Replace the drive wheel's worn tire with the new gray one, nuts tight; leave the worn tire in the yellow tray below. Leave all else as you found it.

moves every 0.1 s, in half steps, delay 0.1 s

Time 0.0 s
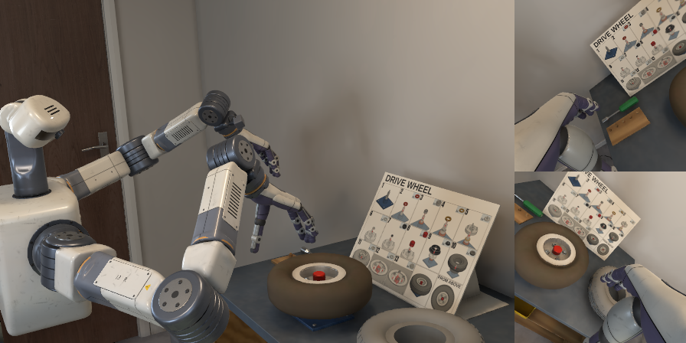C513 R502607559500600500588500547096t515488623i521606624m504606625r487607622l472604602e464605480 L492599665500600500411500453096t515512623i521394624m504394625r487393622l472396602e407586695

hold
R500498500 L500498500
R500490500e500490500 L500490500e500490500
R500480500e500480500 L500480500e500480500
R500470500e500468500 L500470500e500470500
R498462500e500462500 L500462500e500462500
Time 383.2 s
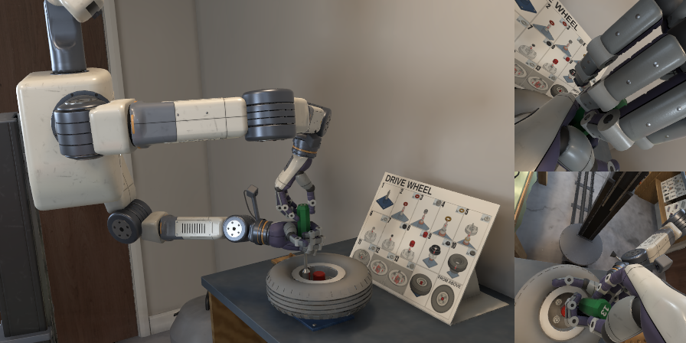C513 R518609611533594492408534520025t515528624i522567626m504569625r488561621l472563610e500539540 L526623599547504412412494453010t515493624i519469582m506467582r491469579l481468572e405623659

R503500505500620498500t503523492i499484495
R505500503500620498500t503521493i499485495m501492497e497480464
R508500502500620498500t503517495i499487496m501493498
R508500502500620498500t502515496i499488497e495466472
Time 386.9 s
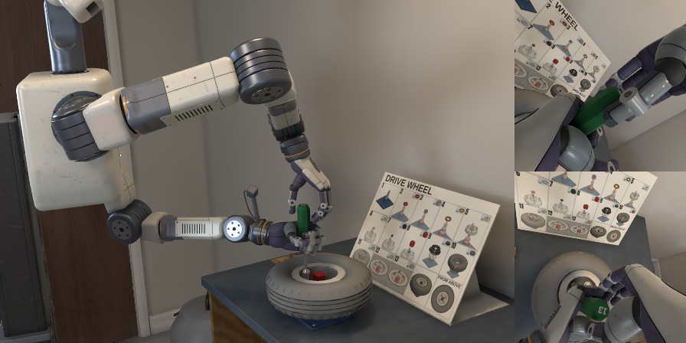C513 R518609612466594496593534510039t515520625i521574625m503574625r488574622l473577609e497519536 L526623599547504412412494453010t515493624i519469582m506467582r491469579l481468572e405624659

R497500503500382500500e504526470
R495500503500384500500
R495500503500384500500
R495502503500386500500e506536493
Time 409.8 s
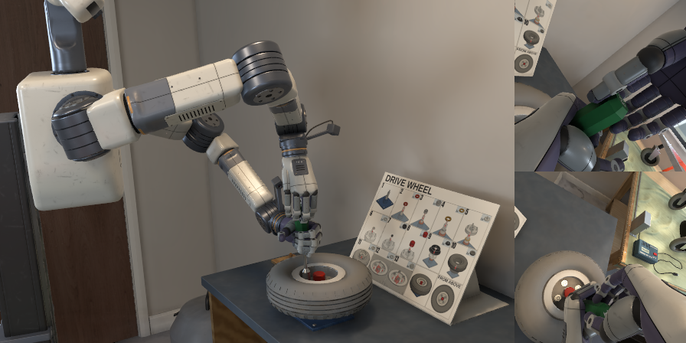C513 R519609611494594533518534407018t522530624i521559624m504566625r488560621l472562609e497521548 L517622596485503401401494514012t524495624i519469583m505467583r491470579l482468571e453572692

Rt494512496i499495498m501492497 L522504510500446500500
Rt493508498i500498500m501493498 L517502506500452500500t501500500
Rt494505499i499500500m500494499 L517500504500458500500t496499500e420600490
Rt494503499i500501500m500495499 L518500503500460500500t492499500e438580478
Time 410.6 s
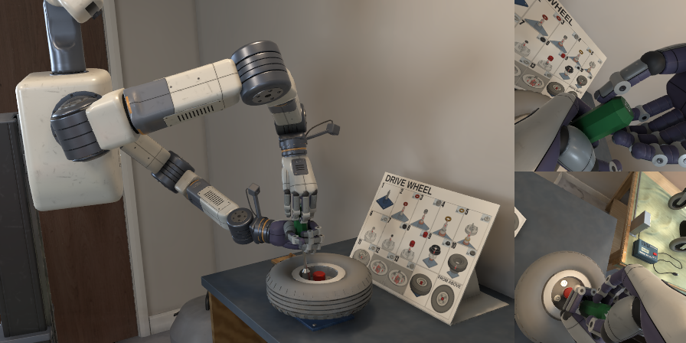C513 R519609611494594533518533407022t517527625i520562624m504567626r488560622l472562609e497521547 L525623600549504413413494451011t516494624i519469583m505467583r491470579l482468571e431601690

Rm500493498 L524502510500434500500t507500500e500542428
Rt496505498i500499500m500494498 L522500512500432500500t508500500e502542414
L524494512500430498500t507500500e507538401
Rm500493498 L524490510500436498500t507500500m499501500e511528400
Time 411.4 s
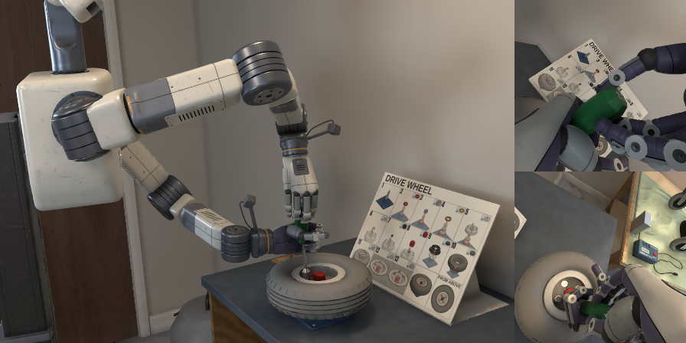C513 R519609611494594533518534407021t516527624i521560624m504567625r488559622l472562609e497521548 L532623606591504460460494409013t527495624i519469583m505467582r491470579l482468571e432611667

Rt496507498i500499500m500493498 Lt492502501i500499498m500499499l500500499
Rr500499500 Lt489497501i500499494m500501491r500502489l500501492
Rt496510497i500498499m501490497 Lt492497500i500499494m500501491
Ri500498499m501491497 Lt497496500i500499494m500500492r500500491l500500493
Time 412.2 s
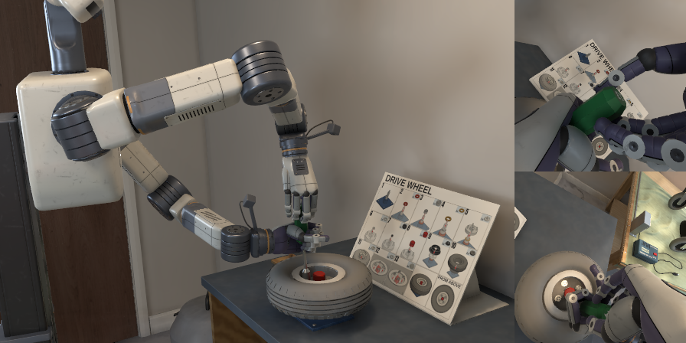C513 R519609611494594533518534407021t516527624i521560624m505567625r487559622l472562609e497521548 L532623606592504460460494408014t522494624i520465571m505466570r491469565l480466558e432611666

Rt495507498i500501500 Lt506500500i500497496l499497497
Li501497496m501497496r499496496l499497498
Rt495509498i500499500m500490497 Lt502499500i501497495m501497495r500497496
Rt495510497 Lt497498500r500497495l500499499
hold
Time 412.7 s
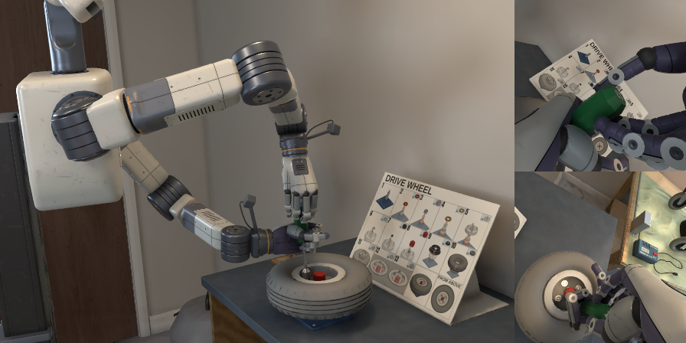C513 R519609611494594533518534407021t516527624i521560624m504567625r487559622l472562609e497521548 L532623606592504460460494408016t527495624i520463570m506465569r490467563l479462555e432611666

Rt495509497m500493498
Rt496506498i500501500m500495498 L505494497500504498500m499497496r500496496
Rt499502500i500501500m500498500r500499500 L502494490500524498500t497499500
Rt500499500i500501500m500501500r500501500l500501500 L498494485500542498500t494499501m498497495r501496495
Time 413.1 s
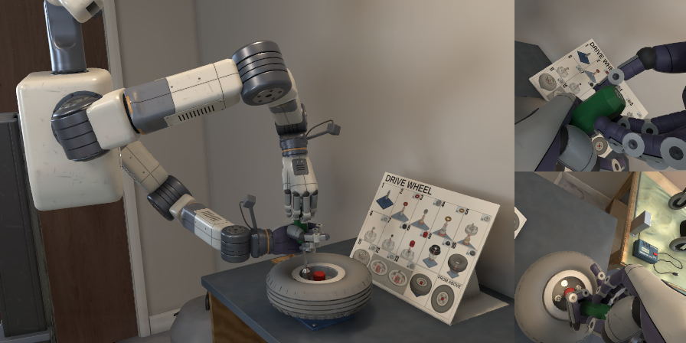C513 R519609611494594533517534407022t516527624i521560624m504567625r487559622l472562609e497521548 L532623605590504458458494410015t524493624i520463570m506464569r490466563l479462555e431611669

Rt499496500i500503500m500503500r500504500l500504500 L494494484500554500500t492499501e505470578
Rt498494500i500506500m500505500r500508500l500507500 L490494483500556500500t495499501m499498494r502497494e509462577
Rt498493500i500512501m500508500r500510500l500511500 L488494482500558498500t501499500m500498493r502497493e510458573
Rt497494500i500513501m500504500r500511500l500511500 L484494481500558498500
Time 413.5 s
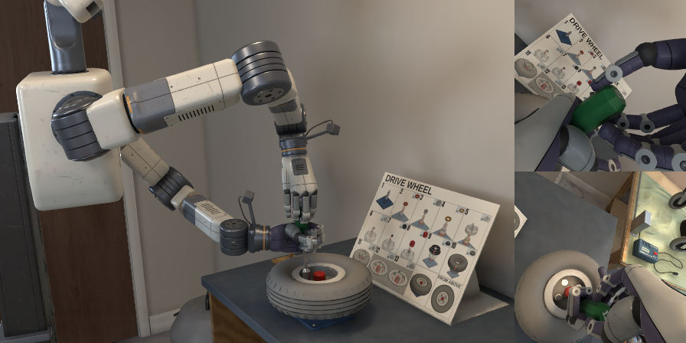C513 R519609612494594533517534408032t517522624i521565624m504571625r487564622l472567609e497521548 L530623601571504430430493429015t516493625i520462571m505463570r491466563l479462554e432605682

Ri500507501m500501500r500508500 L480492482500560498500t506500500m501498494r499497495
Rt499500500i500501500r500505500 L477492486500558500500t503499500m501498493r498497495
Rt500502500 L478494490502554500500t500499501m501499491r498498494
Ri500499500 L481494495504546501500t497499501m501500489r499498493e515466531
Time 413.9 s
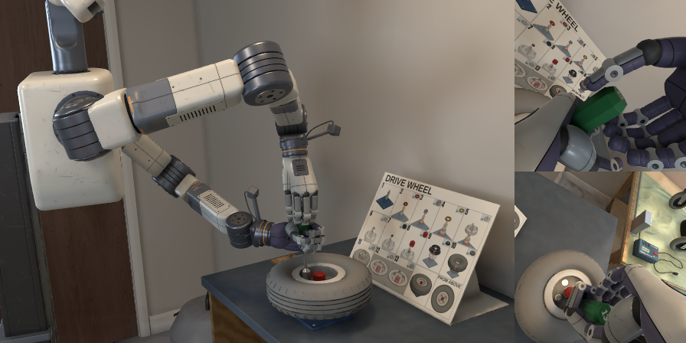C513 R519609611494594533517534408041t514518624i521574625m504574625r487574622l472576609e497521548 L525622597541502409409494459018t521493625i520460570m506460570r490465563l479462554e431600690

L483496496504538501500r500498492e528456528
L488496497504526501500t499498500m500500489r501498492e526464521
hold
hold
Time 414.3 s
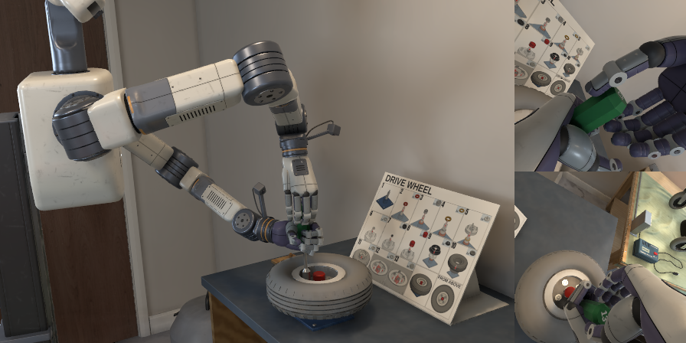C513 R519609611494594533517534408040t515519624i521574625m504574625r487574622l472576609e497521548 L522622596522501403403494478019t519493626i521459570m506460570r490465561l479462554e434596693

Rt500501500 L496496501
hold
hold
Rt500502500
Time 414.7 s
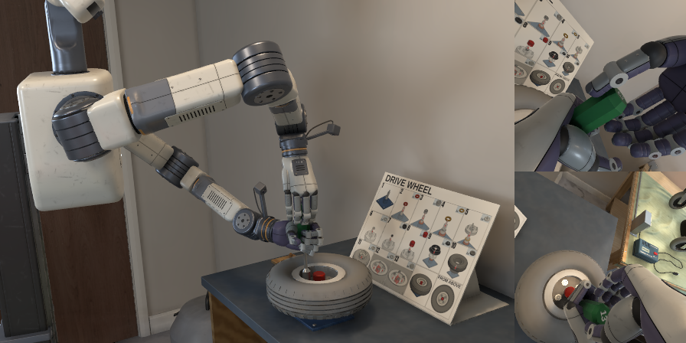C513 R519609611494594533517534408039t515519624i521574625m504574625r487574622l472576609e497521548 L522622596522502402403494478018t519492625i521459570m506460570r490465561l479462554e434596693

hold
R496498501
hold
Rt500502500
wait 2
L490496498504522499500e547438516
L482496497504540499500
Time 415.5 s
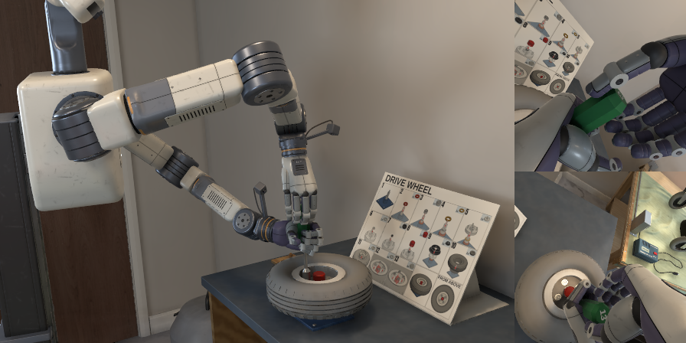C513 R518609611494594533517534408038t515520625i521574625m504574625r487574622l472576609e497521548 L522622596519502402402494481018t519492625i521459570m506459570r490465561l479462554e437593694

Rt500500499 L479496501504550501500
L477496502504554501500t501499500m500500492r500496497
L481496503504544501500m499500489r501496497l501501501
Rt499500500 L489496503504526501500t503499501r502495498
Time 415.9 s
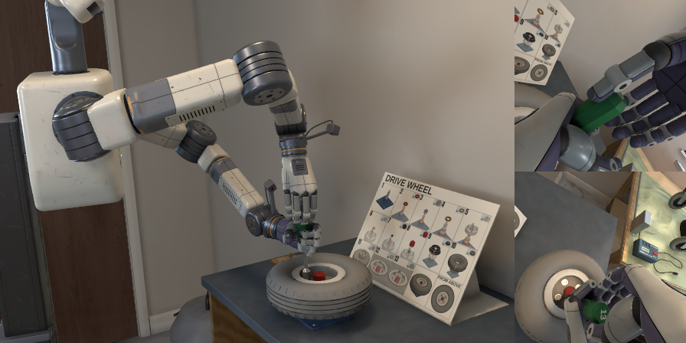C513 R519609611494594533517534408039t516520624i521574625m504574625r487574622l472576609e497521548 L517622596490502401401494510018t520492625i521459570m506459570r490465562l479462555e451575693

Lt504499501m499500489r502496497
L497496503t506499500r502496495
Lr502497494l500499499
Rt498501500 L497496503502508499500
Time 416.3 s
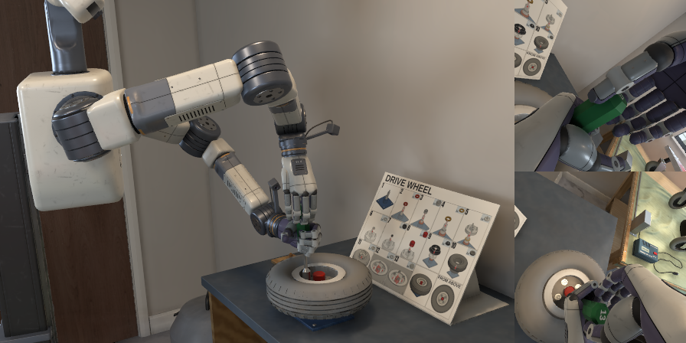C513 R518609611494594533517534408040t516519624i521574625m504574625r487574622l472576609e497521548 L516622596486502401401494514019t525493626i521459570m505459570r491464562l479463555e452574692

L493496504504518499500
Rt498502500 L490496506504524499500
Rt498502500
L497496503504510499500
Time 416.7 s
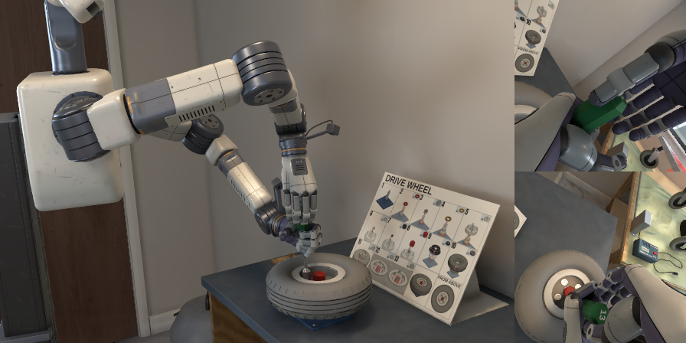C513 R518609611494594533517534408040t515519624i521574625m504574625r487574622l472576609e497521548 L515622596477502403403494523018t526492626i521459570m505459570r491464562l479462554e455571690

Rt498503500
hold
R498500500500498500500
R500500500500466500500
R502498500500422500500
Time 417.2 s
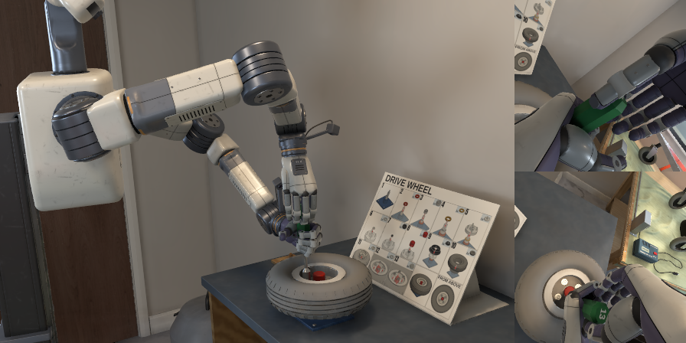C513 R518609611493594533520534408039t514519625i521574625m504574625r487574622l472576609e497521547 L515622596476502403403494524018t526492626i521459570m505459570r491464562l479462554e455571690

R503480503500392500500e498484468
R503458503500382500500e494472459
R488434497500380500500e488460443 L497496503502502499500
R468420488500380500500t501500500e484458428 L500498502
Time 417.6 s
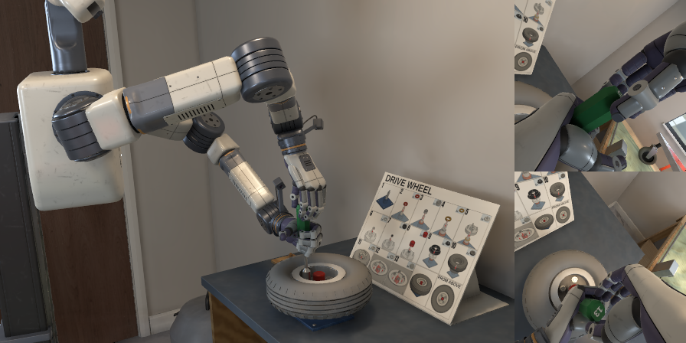C513 R518604611472594520576534445038t514521625i521574625m504574625r487574622l472576609e496516539 L515622596476502403403494523018t526492626i521459570m505459570r491464562l479462554e455571690

R458420479500380500500t501499500e480462418 L500496500502500499500
R461430475500382500500e482480419 L500492498502498500500
R476454481500380500500t501499500e487500431 L500482500502498500500
R496480493500380502500e497520454 L500468500502500500500
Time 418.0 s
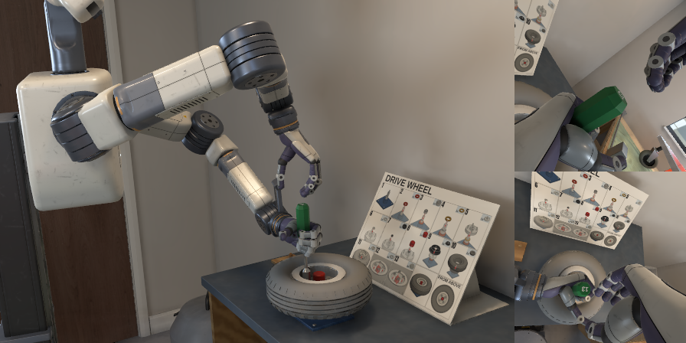C513 R511589606467594493592534519038t514520625i521574625m504574625r487574622l472576609e493511524 L515622596479501402402493520018t526493626i521459570m505460570r491465562l479462554e454572691

R507496498500380502500e506536470 L504454501500500498500
R506498500500380500500 L508442502499498498500
R500496498500380498500 L515444506500492500500
R501498496500382500500e511540499 L519478513497488505500
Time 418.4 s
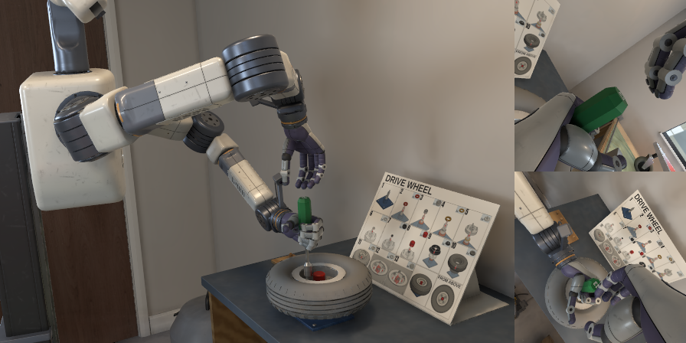C513 R513588605483594470547535581039t515520625i521574625m504574625r487574622l472576609e494519519 L517615597482497402402493518017t526492626i520460570m505460569r491465561l479462554e454569694

R510502494500382500500 L533486515491484504500
R514504495500380500500e512536518 L539494516488482505500
R514504493500378500500e511532521 L539496516488482507500
R508500492500378500500e511526530 L537492516486480507500
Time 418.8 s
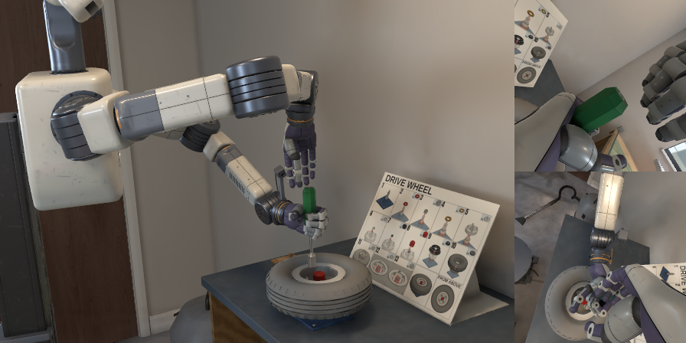C513 R515588603510594467472535590039t515520625i521574625m504574625r487574622l472576609e497527522 L524612599493490401401490508016t526492626i520460570m505461569r491465560l479462554e452572694

R506498491500380500500e511522536 L533490515484480506500
R507498489500380500500e509516535 L533490515484480506500
R513500489500380500500e508510535 L536492513484482506500
R515502489500380500500e506508533 L538494514486482505500
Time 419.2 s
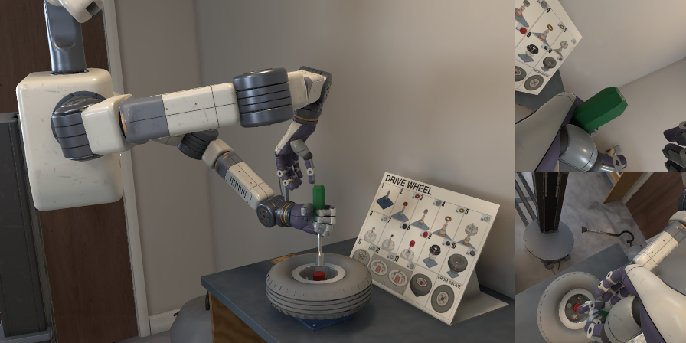C513 R518588602531594486415534539039t515520625i521574625m504574625r487574622l472576609e498530528 L531609603507479402401486496016t526492626i520460570m505461569r491465560l479462554e450578692

R517500490500380500500e505502530 L532498510486484505500
R517498490498380500500e502500523 L525502506488486505500
R515500489498382500500e503498521 L514508502493490502500
R517500490500382500500e501498511 L507510498498494501500
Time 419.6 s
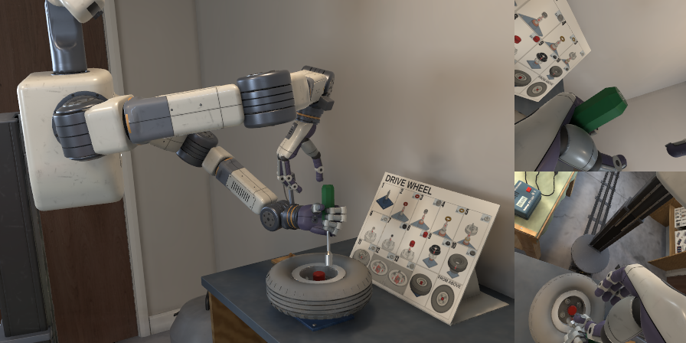C513 R521588601532594513414534463039t515520625i521574625m504574625r487574622l472576609e499531533 L538609605518471406402482487017t526492626i520460570m505461569r491465560l479462554e450582689

R512500493500412500500e500494506
R507500498500458500500
hold
hold
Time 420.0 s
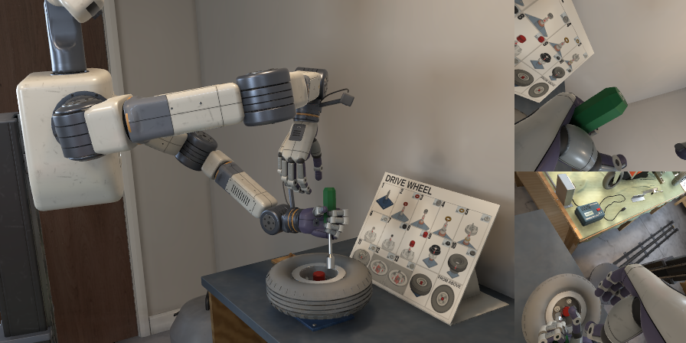C513 R523588600521594527442534426039t515520625i521574625m504574625r487574622l472576609e499530533 L539610604519470406403482486016t526492626i520460570m505461569r491465560l479462554e450583688

L500500500
hold
hold
hold
hold
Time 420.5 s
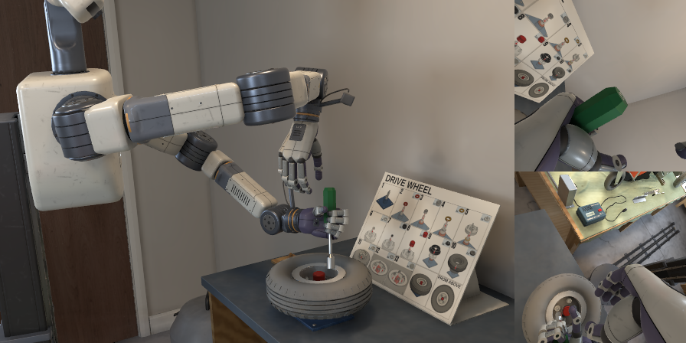C513 R523588600521594527442534426039t515520625i521574625m504574625r487574622l472576609e499530533 L539610604519470406403482486016t526492626i520460570m505461569r491465560l479462554e450583688

R502500500 L506506500497490505500
L513514497494482509500e489528487
L510522492494484507500e490528481
L504522493
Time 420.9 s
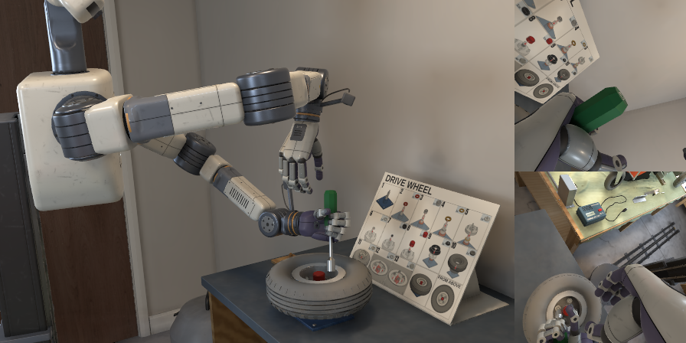C513 R523588601521594527442534427039t515520625i521574625m504574625r487574622l472576609e499530533 L541613604528468409405478478017t526492626i520460570m505461569r491465560l479462554e448587686

L500518494
R500502500 L499512498
L500508500
R500500500
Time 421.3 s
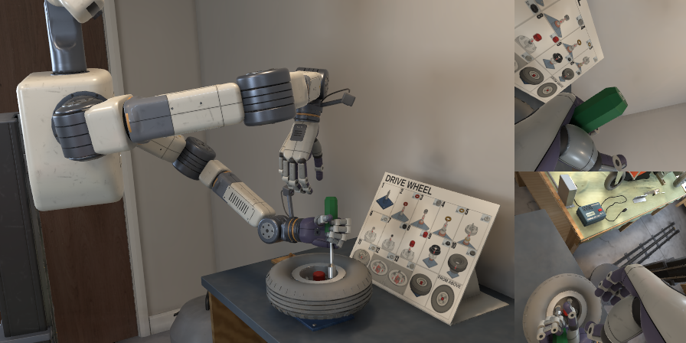C513 R523588601521594527442534427039t515520625i521574625m504574625r487574622l472576609e499530533 L541616603529468410405477478017t526492626i520460570m505461569r491466560l479462554e448589684

L499500498
L498500493
L498500491
L499500489502500500500
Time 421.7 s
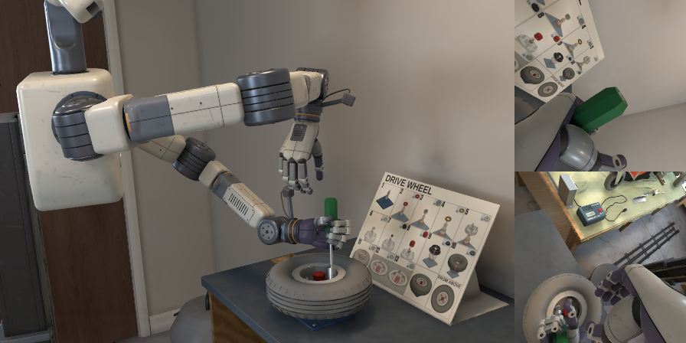C513 R523588600521594527442534427039t515520625i521574625m504574625r487574622l472576609e499530533 L540616602529468410405477478016t526492626i520460570m505461569r491466560l479462554e448589683

L496502483513500499500
L495504472521500497500
L494506466528500495500
R502504500 L493510463528500495500
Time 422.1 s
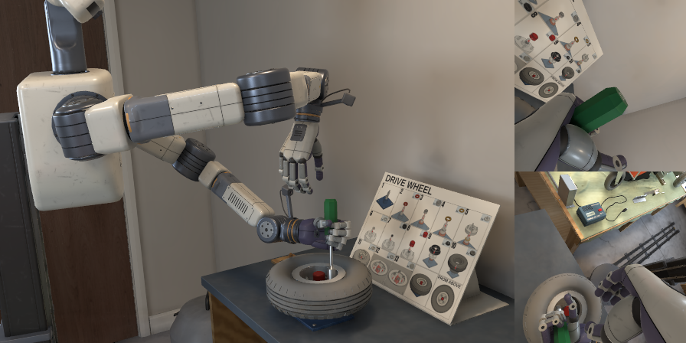C513 R524588601521594527442534427039t515520625i521574625m504574625r487574622l472576609e499530533 L540617598528479406405482475017t526492626i520460570m505461569r491466560l479462554e448589683

R516522510 L494514466528500495500
R532544521 L494516467528500497500e499508489
R543556526 L496514476521500497500
R545560526 L497512487513500497500
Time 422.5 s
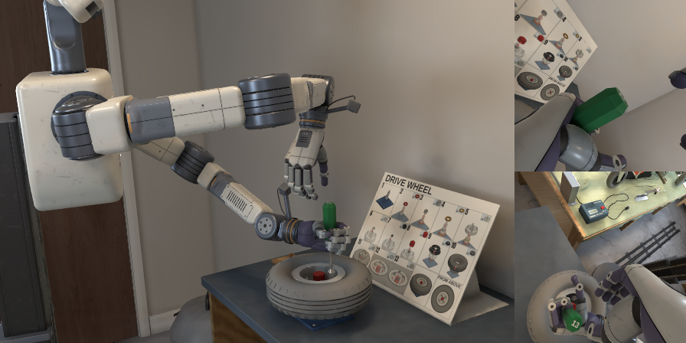C513 R529595604521594527441534426039t515520625i521574625m504574625r487574622l472576609e500534539 L539621591528497404404490473017t526493625i520460570m505461569r491466560l479462554e447591682

R530560518 L500508494
R514554508
R504546501
R500538498
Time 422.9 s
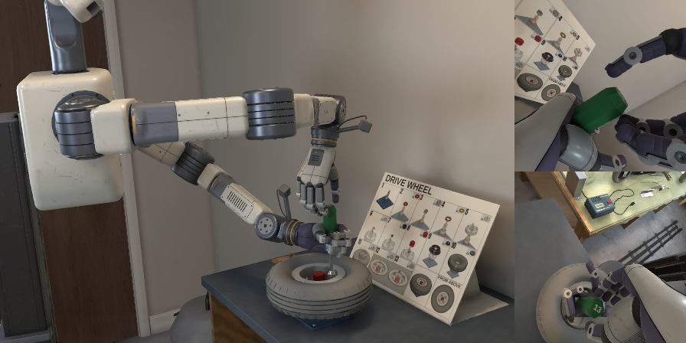C513 R533606606521594527441534426039t515520625i521574625m504574625r487574622l472576609e500541544 L538622591528499404404492473016t526492626i520460570m505461569r491466560l479462554e447591681

R500522500 L500500500
R500510500
hold
hold
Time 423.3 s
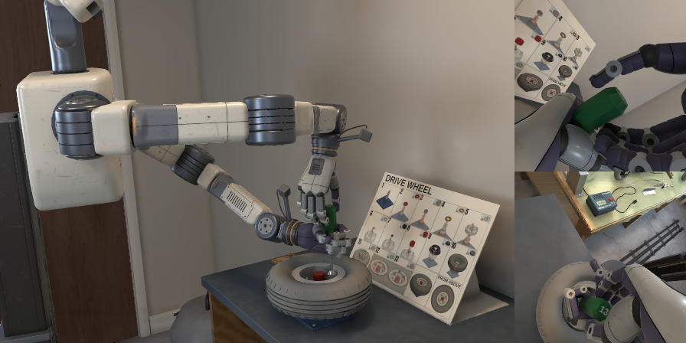C513 R533609606521594527442534426039t515520625i521574625m504574625r487574622l472576609e500542544 L538622591528499404404492473016t526492626i520460570m505461569r491466560l479462554e447591681

hold
R500500500500502500500t500506500i500495500m500495500r500495500l500494500 L498498501506498500500
L493496504511498499500
R500500500500502500500t500505500i500495500m500495500r500495500l500495500 L493496504509500498500
Rt500505500i500501500m500501500r500495500l500496500
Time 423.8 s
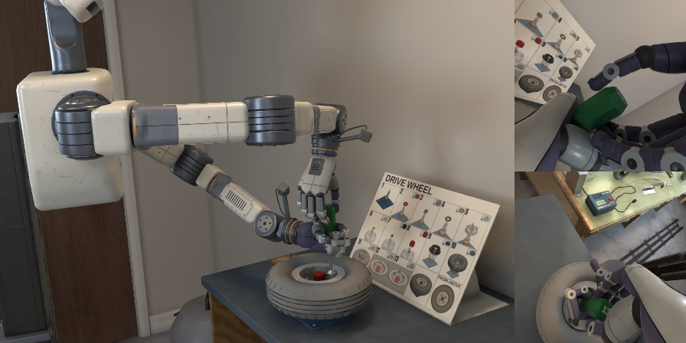C513 R533609606521594527441534427031t515525625i521570625m504572625r487570622l472571609e500542544 L538622591528502404404493472017t526492625i520461570m505461569r491465561l479462554e446592682

Rt501510497i500495499m500497499r500496500
Rt502525491i499487496m500492497
Rt504537482i499478493m500486496
Rt505538480i499478492m501485495 Lt484501498i500502505m500501508r500501509l501500507
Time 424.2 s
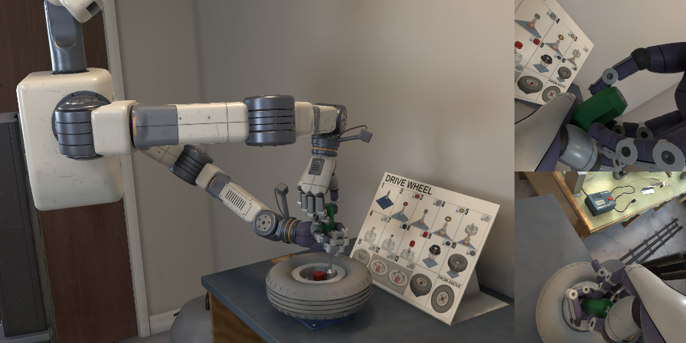C513 R533609606522594526440534427024t516531623i521567625m504573625r487566622l472568609e500542544 L537621591527502404404494473016t526492626i521461570m505461569r491465561l479462554e446592682

Rt503532486i499481494m501485496r500498500l500498500 Lt478498496m500498510r500499511l501500508
Rt502524490i499485495m501486496 Lt479497497i500501506m500497511r500499511l501499508
Rt501522491i499486496m501487497 Lt493498498i500502505m500500508r500497511l501502505
Rt500520493i499487497m501488497 Lt506499500i500502504m500504503r500500508l501503503
